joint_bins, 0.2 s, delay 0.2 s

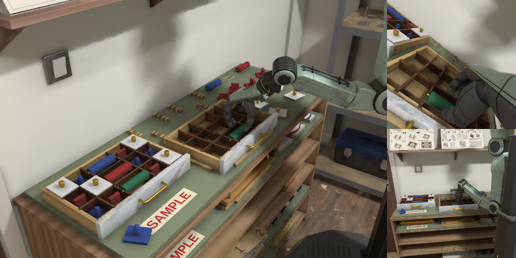R joints -14 -9 120 -23 -79 35, 508 39 91, 4 -2 -100, 92 -39 5, 36, tips 19 28 149, 30 84 150, 8 84 149, -13 49 76. Torso joints 768. Base. Camera 392 1222 777, 20 -84 -51, -97 -23 -1

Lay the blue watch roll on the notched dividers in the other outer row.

154 134 125 143 133 104 89 128 128 128 128 128 128 128 128 128 128 128 128 128 128 128 128
